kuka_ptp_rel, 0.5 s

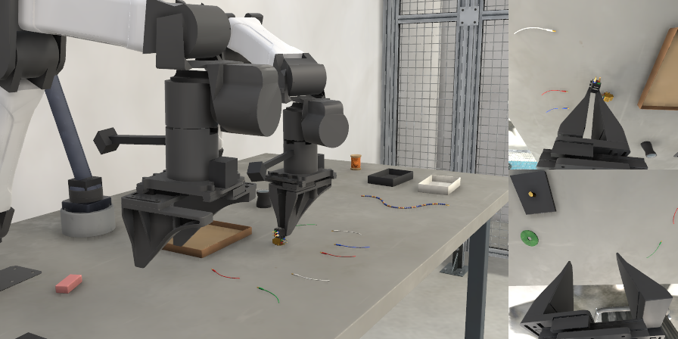R joints 1 28 72 83 90 -2, 399 -296 115, -5 0 -100, -5 100 0, 75. L joints 32 34 78 68 90 108, 402 37 43, 0 1 -100, -97 24 0, 10. Camera 811 -825 340, -46 86 -20, 88 47 -2

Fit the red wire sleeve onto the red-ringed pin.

L: PTP_REL {A1 4.48, A2 -7.17, A3 6.85, A4 -5.73, A5 1.88, A6 -35.49}
L: GRIP(0.0)
